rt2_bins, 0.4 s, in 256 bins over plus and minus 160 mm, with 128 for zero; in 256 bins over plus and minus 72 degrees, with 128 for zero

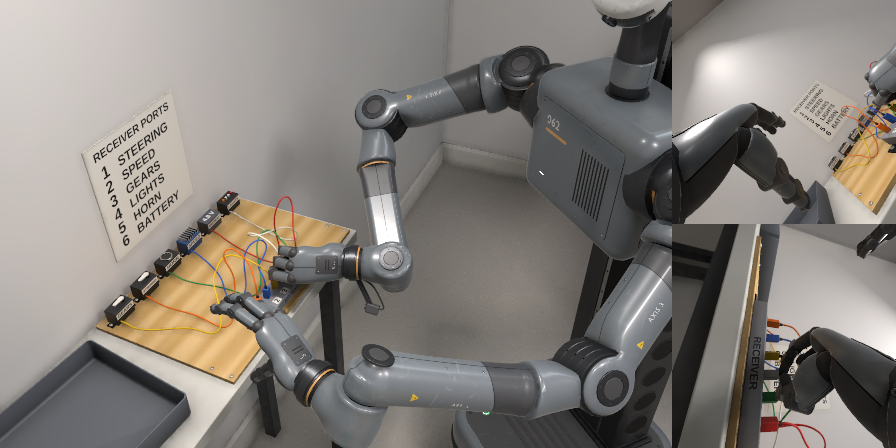R 617 -181 54, 41 -85 -34, 87 26 41, 0, tips 18 39 108, 24 52 109, 6 45 64, -14 43 57. L 739 68 152, 54 -68 -50, -3 57 -82, 96, tips 17 13 122, 29 -106 123, 6 -107 125, -18 -107 121. Camera 842 789 929, -26 -74 -62, -93 37 -5

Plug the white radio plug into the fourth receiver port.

0 128 130 136 128 128 128 255 128 128 128 128 128 128 128 128 128 128 128 128 128 128 128 128 128 128 0 128 128 128 128 128 128 128 128 128 128 128 128
